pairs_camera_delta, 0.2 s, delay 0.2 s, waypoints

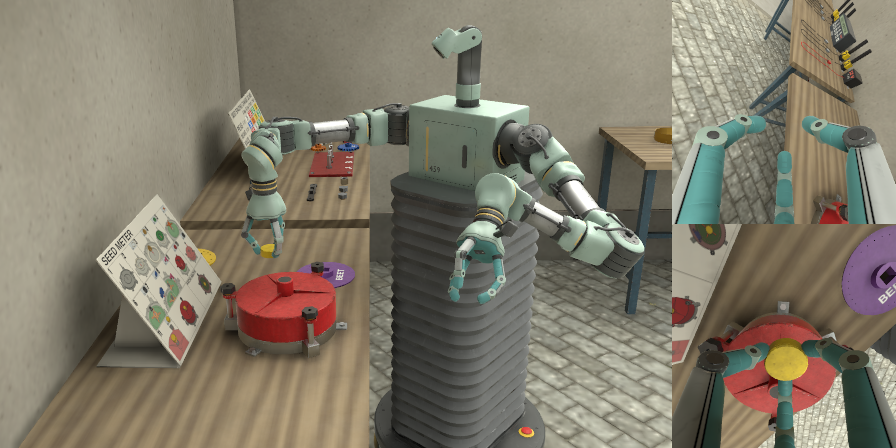R -165 61 1687, 3 93 37, 100 -4 1, 41, tips 0 -27 146, 27 15 146, -24 15 146. L 251 129 1316, -37 81 -45, -52 -59 -63, 48, tips 0 32 147, 28 -16 147, -28 -15 147. Base. Camera 844, -3 -93 -37

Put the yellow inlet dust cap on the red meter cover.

R: position x=+40 y=+31 z=-82 rotation rx=-0.5 ry=-4.6 rz=-1.4 grip=-14 thumb thumb_x=+0 thumb_y=+30 thumb_z=-16 index index_x=-39 index_y=-23 index_z=-28 middle middle_x=+37 middle_y=-22 middle_z=-27 | L: rotation rx=+0.6 ry=+0.0 rz=+0.2 grip=+1 index index_x=+0 index_y=+0 index_z=+0 middle middle_x=+0 middle_y=+0 middle_z=+0 | base forward=+0 left=+0 turn_left=+0.0
